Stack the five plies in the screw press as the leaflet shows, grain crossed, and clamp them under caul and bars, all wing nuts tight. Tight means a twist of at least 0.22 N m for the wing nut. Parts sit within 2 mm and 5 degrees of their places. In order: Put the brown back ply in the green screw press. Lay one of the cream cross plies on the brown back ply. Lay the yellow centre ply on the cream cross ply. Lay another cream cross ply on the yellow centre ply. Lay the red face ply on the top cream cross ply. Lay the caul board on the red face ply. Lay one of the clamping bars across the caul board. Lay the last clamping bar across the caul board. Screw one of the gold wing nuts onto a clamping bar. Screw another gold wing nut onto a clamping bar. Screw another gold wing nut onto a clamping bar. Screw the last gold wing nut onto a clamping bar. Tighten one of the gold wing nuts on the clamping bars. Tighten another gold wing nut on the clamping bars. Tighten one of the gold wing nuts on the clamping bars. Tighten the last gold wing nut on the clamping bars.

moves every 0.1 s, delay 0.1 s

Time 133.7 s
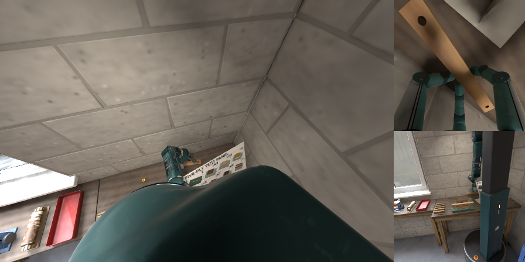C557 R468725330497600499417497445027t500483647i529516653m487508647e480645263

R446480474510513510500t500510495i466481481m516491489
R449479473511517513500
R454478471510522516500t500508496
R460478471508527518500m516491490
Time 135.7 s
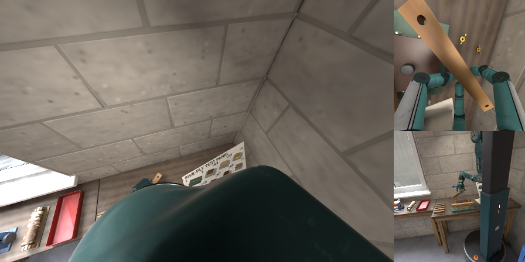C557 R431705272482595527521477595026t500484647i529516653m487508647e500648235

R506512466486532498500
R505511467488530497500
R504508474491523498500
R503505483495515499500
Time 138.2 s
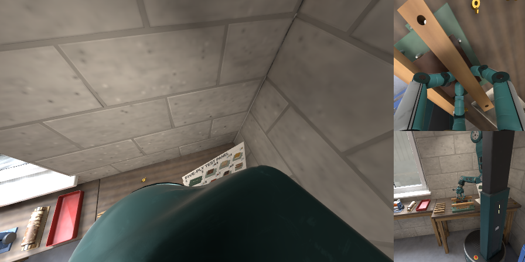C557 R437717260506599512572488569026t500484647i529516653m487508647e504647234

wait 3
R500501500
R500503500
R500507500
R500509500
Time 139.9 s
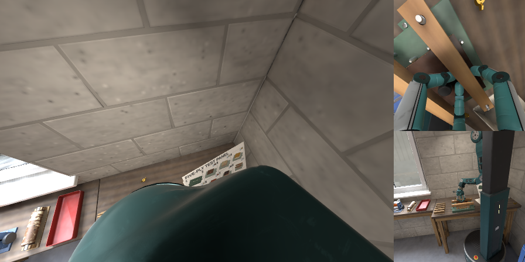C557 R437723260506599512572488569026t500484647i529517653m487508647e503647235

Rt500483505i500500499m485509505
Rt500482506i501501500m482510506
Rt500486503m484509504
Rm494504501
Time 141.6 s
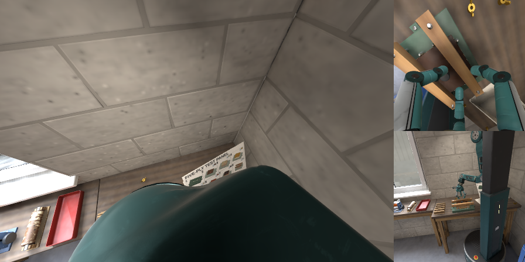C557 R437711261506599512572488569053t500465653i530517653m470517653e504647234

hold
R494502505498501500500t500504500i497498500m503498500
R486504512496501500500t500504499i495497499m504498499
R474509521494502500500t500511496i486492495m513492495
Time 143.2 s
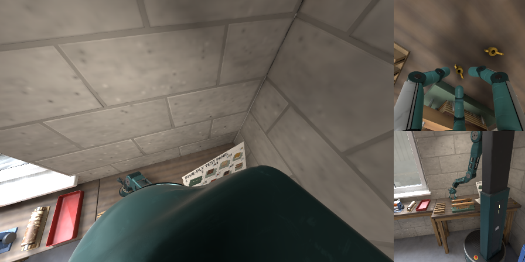C557 R404730283500600500591500542043t500470652i526515652m474515652e469645256

R500504499
R500509499
R500515499
R500518500
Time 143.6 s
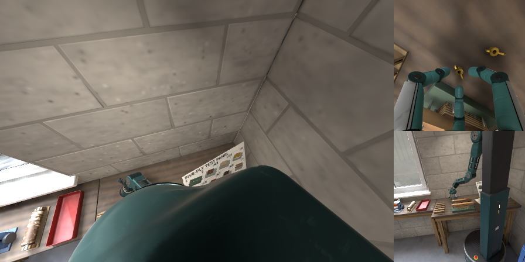C557 R404733283500600500591500542043t500470652i526515652m474515652e468644257

R501516499
R500510500500501501500
R501505499
hold
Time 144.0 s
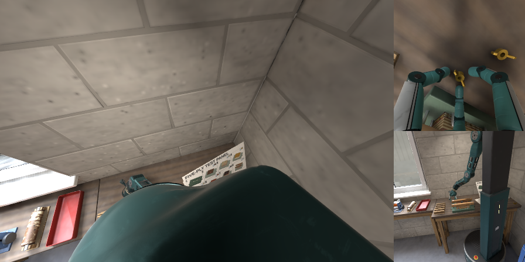C557 R405739282500600500591500541043t500470652i526515652m474515652e465643259

R500500500
hold
hold
Rt500502500i498499500m502499500
Rt500508500i493496500m507496500
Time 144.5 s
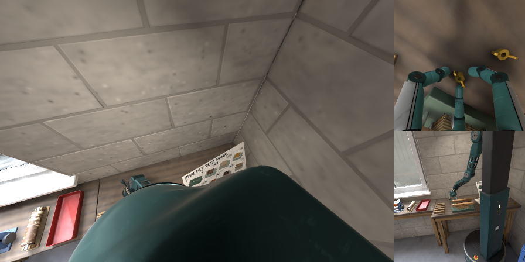C557 R405739282500600500591500541043t500470652i526515652m474515652e465643259

Rt500511500i490494500m510494500
Rt500511500i490494500m510494500
Rt500511500i490494500m510494500
Rt500506498i492495496m508495496
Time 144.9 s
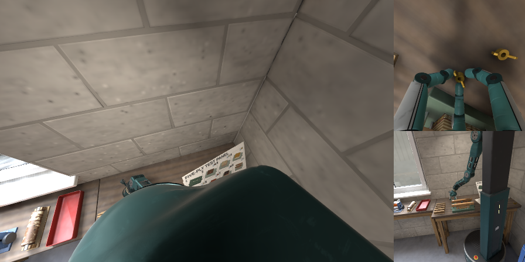C557 R405739282500600500591500541020t500482652i516509653m484509653e465643259

Rt500514493i482489489m518490489
Rt500520487i472484478m527484479
Rt500520487i471483478
R500497500i471483478m527485480
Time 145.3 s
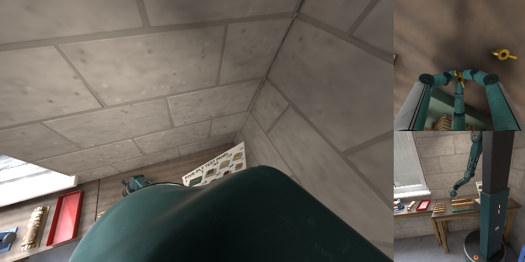C557 R405739282500600500591500541012t500487650i514508651m487507651e465643259

R500494500t500518489
R500489499500498500500m528484479
R500483499500495500500
R501480496500487500500
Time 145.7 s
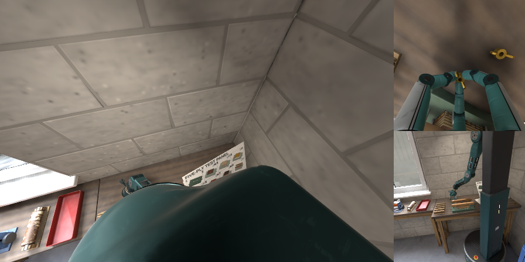C557 R405735282499600500590501543012t500488650i513508651m487507651e468644257

R502480492500479500500
R504480485499472501500
R504478478499467501500
R506474471499465500500
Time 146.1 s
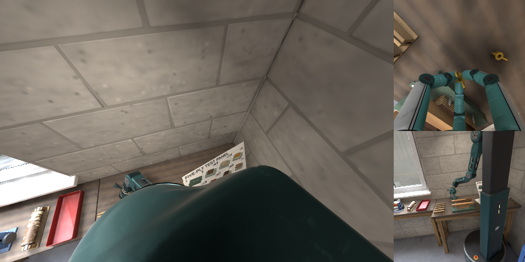C557 R406725276498600499565502576012t500488650i513508651m487507651e470645255

R507471465500464500500
R508471462500466500500t500517490i471484478m528485479
R508474463500469499500i471484478m528485479
R506480472501477498500i471484478m528485479
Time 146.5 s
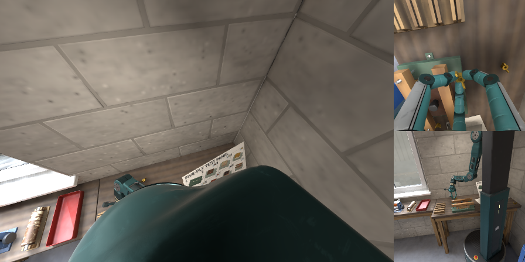C557 R409714262498600499526501597012t500488650i513508651m487507651e473646250

R503487482501485498500i470484478m529486479
R501494490500493499500i470484478m529486479
R500498497499498500500i470485478m529486479
Ri470485478m529486479
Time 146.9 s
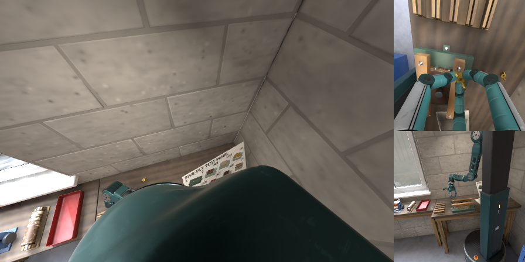C557 R410709255500600501506499600012t500488650i513508651m487507651e473646248

Ri470485478m529486479
Ri470485478m529486479
Ri470485478m529486479
Ri470485478m529486479
Ri470485478m529486479
R500501500t500517491i470485478m529486479
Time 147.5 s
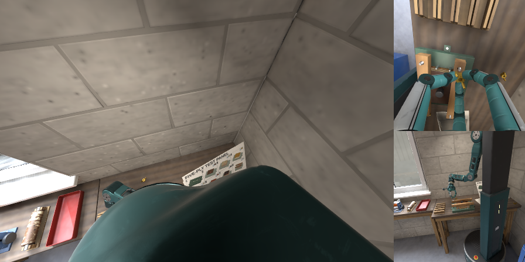C557 R410709255500600500506500600012t500488650i513508651m487507651e473646249

R500502500501500500500i470485478m529486479
R500504499i470485477m529487478
R500509499502500499500t500517490i470485477m529487478
R500512499504500499500i470485477m529487479
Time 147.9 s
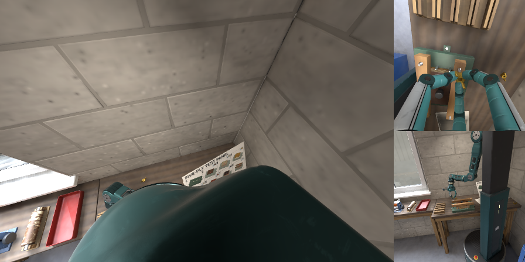C557 R410711255500600502506498600012t500487650i513508651m487507651e472646248

R500511499504500500500i470485477m529487479
R501510499i470485477m529487479
R500507499501500500500i470485477m529487479
R500506500i470486477m529487479
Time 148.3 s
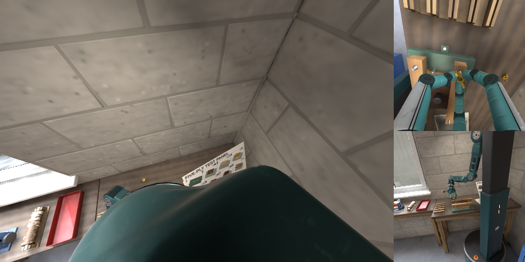C557 R410715255501600506506494600012t500487650i513508651m487507651e472646248

R500505500500501500500i469486477m529487479
R500504500500504501500i469486477m529487479
R499503500500512501500i470486477m529488479
R499501500500522500500i470486478m530487479
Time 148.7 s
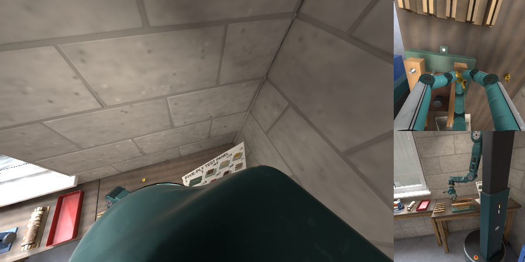C557 R410717255501600506515494599011t500488650i513507651m487508651e473647247

R499501500500532500500t500516491i470486478m530487479
R499501500500538500500i470486478m530487479
R499500500500539500500i470486478m530487479
R499500500500535500500i469486477m530487478
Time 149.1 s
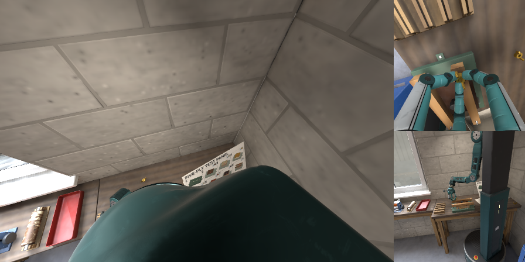C557 R410717255504600505562494578011t500488650i513507651m487508651e480648245

R499501500500527501500i469486477m530487478
R499501499500517501500i469486477m530488478
R499500499501508500500i469486477m530488478
Ri469486477m531488478
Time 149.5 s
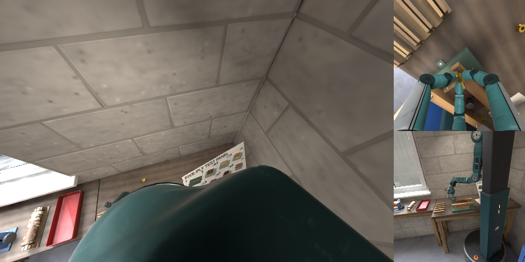C557 R409717255505600503582494557011t500488650i513507651m487508651e483648243

R499500499500500500500t500515491i469486477m531488478
Ri469487477m531488479
R500500499t500511494i476489484m524490485
R502498501499500501500t500504498i491496496m509497496
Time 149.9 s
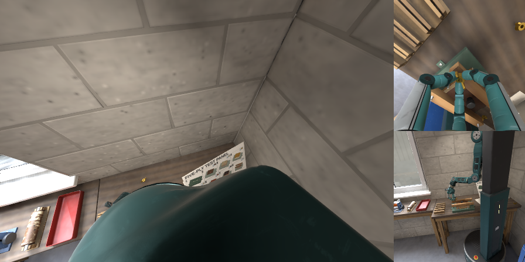C557 R410717255505600503582494557011t500488650i513507651m487508651e484648243

R504495502498500503500t500499500i501500500m499500500
R507494504498499503500
R509493506498499503500t500499499i501500499m499501499
R507495510t500500499i501501500m498501500
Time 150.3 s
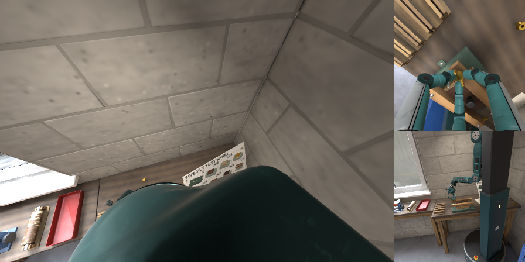C557 R412715256500600500582500557018t500482652i514508651m485509652e488648243

R503498515t500498498i505503500m495503500
R501500520t500492499i510506501m489506500
R501500522t500493499i510506501m490506500
R506501516t500494499m493504500
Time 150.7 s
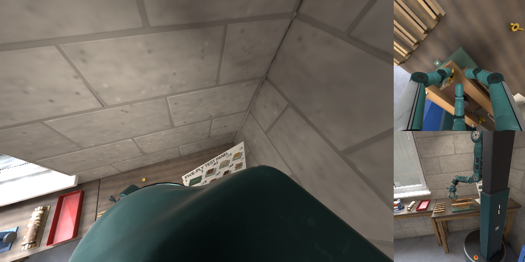C557 R413715263500600499582500557043t500468652i524514652m474515652e486648244

R511501510t500497499m498501500
R515500503t500500499m501500500
R516500498t500502499
R514500493t500505500
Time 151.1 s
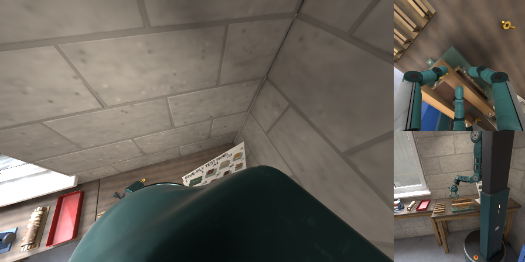C557 R418715265499600500582500557047t500464652i526515652m474515652e489648242

R512500487t500506500
R510501482t500505500
R505501482
R499501482
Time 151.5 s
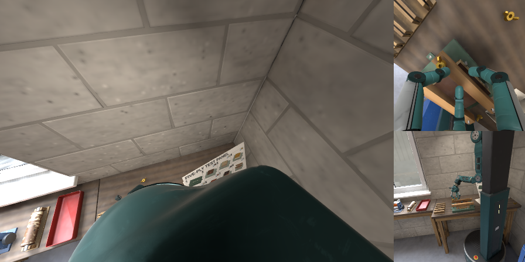C557 R421715259500600500583500556042t500472651i526515652m474515652e494648239

R493500485t500499501
R487500490t500497501
R484501496
R484501502t500495501
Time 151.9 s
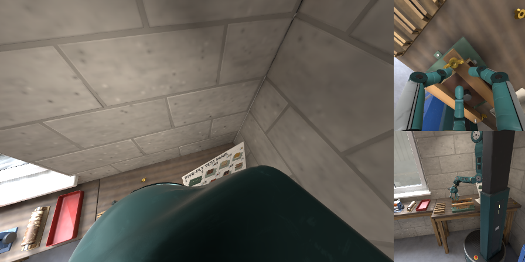C557 R416715255500600500582500557041t500473651i526515652m474515652e491648241

R485500507t500495502
R489499511t500495502
R494500513
R498500515
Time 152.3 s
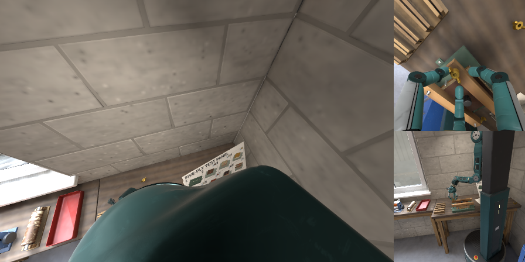C557 R412715259500600500582500557045t500468653i526515652m474515652e486648243

R502500516
R507500513
R511501509t500502499
R515501505t500504499
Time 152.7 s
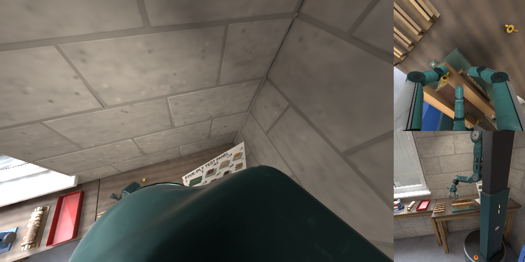C557 R414715264500600500582500557047t500465654i526515652m474515652e487648243

R516500500
R515500493t500506498
R512501488t500506498
R510501483t500505498
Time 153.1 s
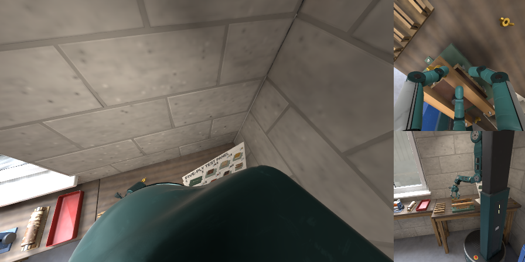C557 R420715262500600500582500557044t500469652i526515652m474515652e492648240

R505500483
R500501483t500501500
R494501485
R489501490t500496501
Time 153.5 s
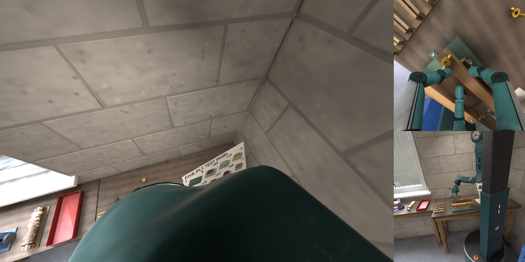C557 R419715257500600500582500557040t500475651i526515652m474515652e493648240

R486500495t500495502
R489500498t500494502
Rt500493502
Rt500494502
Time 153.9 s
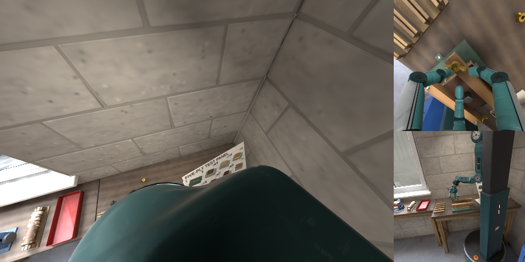C557 R416715255500600500582500557042t500471652i526515652m474515652e491648241

hold
Rt500496501
R498500501
R494500503
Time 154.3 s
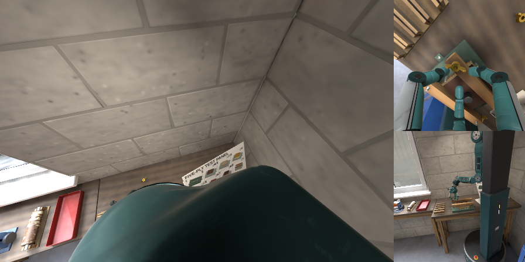C557 R416715255500600500582500557045t500468653i526515652m474515652e491648241

R489500505t500499500
R489500509
R493500512
R497500514
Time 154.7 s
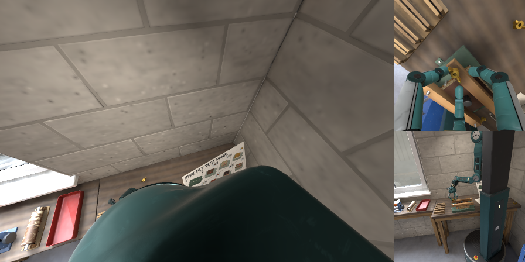C557 R412715259500600500582500557045t500467653i526515652m474515652e487648243

R501501515t500501500
R506500513t500502500
R511500510t500503499
R515501506t500504499
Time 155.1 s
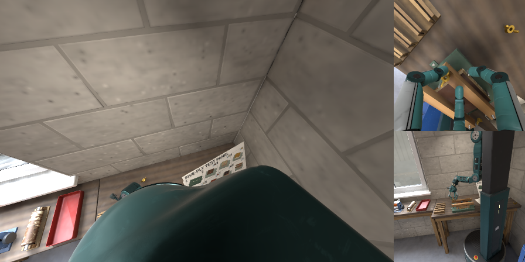C557 R414715264500600500582500557046t500466654i526515652m474515652e487648244

R516501501t500505498
R515500494t500506498
R512500489t500507498
R509501485t500505499
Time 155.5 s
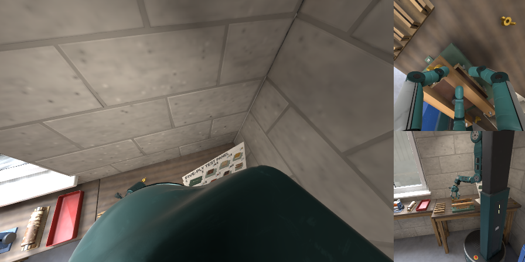C557 R420715262500600500582500557044t500470652i526515652m474515652e492648240

R506501484
R502501483t500501500
R495500484
R489500488t500496501
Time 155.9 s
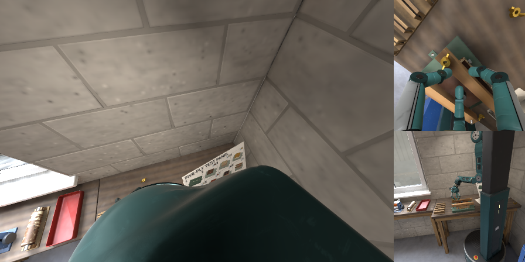C557 R420715256500600500582500557040t500475651i526515652m474515652e494648240

R485501493t500495502
R483501499t500494502
R484500505t500493502
R488499510t500494502
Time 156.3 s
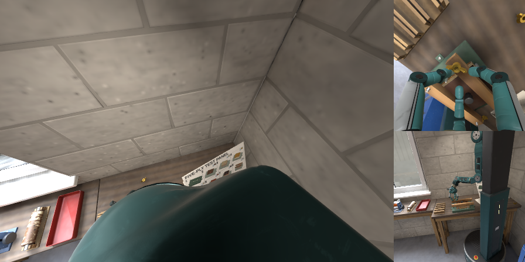C557 R413716256500600500582500557043t500470652i526515652m474515652e489648242

R493500513
R497500515t500497501
R500500515t500499500
R505500514
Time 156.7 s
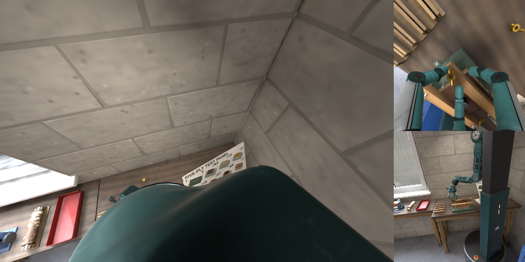C557 R412716262500600500582500557047t500465654i526515652m474515652e485648244

R510501511t500502499
R514501506t500504499
R516500501t500505499
R515500495t500506498
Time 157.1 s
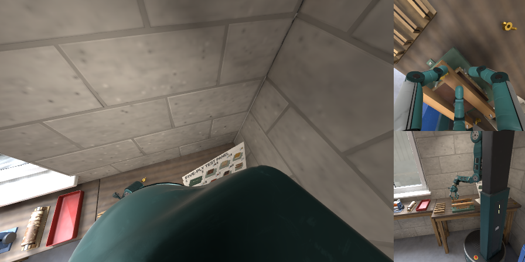C557 R417716264500600500582500557047t500465654i526515652m474515652e489648242

R513501490t500507498
R512501484t500507498
R507500483t500503499
R502501483t500501500
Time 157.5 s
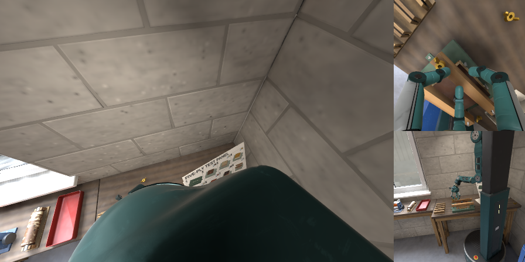C557 R421716260500600500582500557041t500473651i526515652m474515652e493648240

R495500484
R489500488t500496501
R485501494t500495502
R484501500t500494502
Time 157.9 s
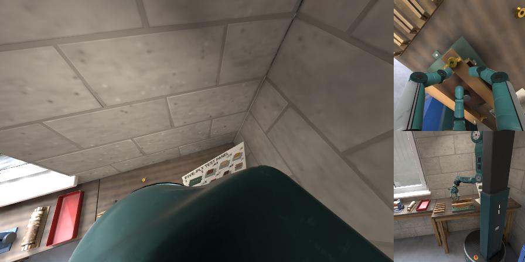C557 R417716255500600500582500557040t500474651i526515652m474515652e492648241

R486501503t500493502
R491500503t500494502
hold
Rt500497501
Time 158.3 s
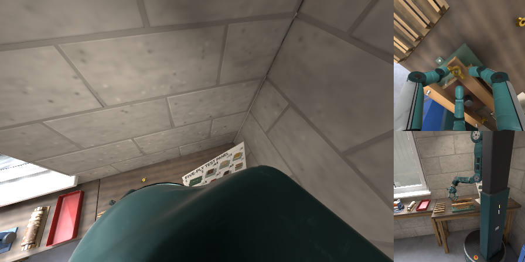C557 R414716256500600500582500557044t500468653i526515652m474515652e489648242

hold
R500499501t500499500
R499495501
R499490501t500500499
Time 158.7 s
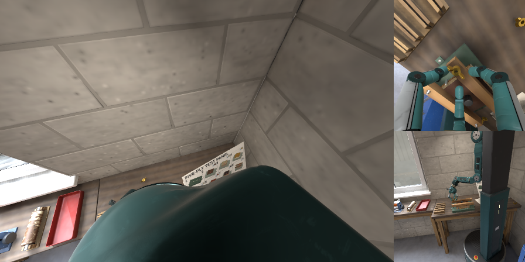C557 R413715256500600500582500557045t500467653i526515652m474515652e489648242

R498485505500501500500t500501499
R497483511500503500500t500502499
R492489525500506500500t500502500
R488498540500509500500
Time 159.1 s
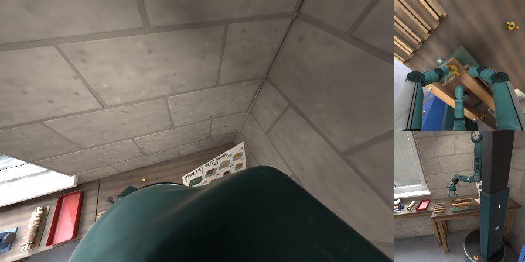C557 R411709262499600500585500553044t500469652i526515652m474515652e486648243

R486505548500511499500
R485507549500511499500
R488506538500508500500
R493504524501505500500
